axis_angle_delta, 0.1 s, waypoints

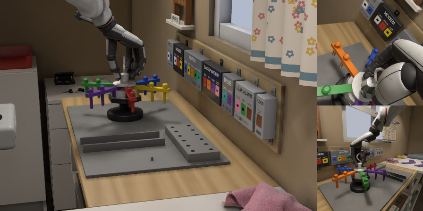R 563 39 166, -2 1 -100, 89 45 -1, 18, tips 21 49 176, 30 86 178, 5 91 178, -18 83 172, -39 85 155. Base. Camera 243 -1760 583, 23 93 -28, 97 -24 0

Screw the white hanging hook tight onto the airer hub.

position: 0.2 0.0 0.0; rotation: -0.03 -0.01 -1.00 18.8; gripper: 0.4; thumb: 0.2 1.5 -0.5; index: -0.1 -1.1 -0.4; middle: 0.0 -0.6 -0.2; ring: 0.0 0.0 0.0; little: 0.0 0.0 0.0
base: 0.0 0.0 0.0
